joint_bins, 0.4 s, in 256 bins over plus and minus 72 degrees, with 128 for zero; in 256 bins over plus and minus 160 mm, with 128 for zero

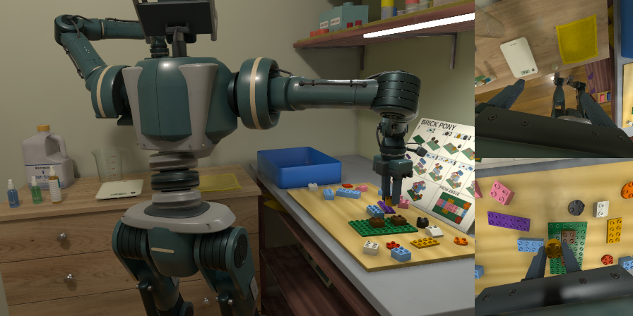R joints 87 112 -109 111 -98 70 54, 231 -542 86, 0 -1 -100, -80 -61 1, 30. L joints -20 134 40 108 132 -88 41, 380 260 402, 0 0 -100, 0 -100 0, 110. Torso joints 448. Base. Camera -897 -471 465, 92 32 -23, 32 -95 -4

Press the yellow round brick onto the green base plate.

124 135 120 155 112 123 167 0 128 128 128 128 128 128 128 255 127 128 128 128
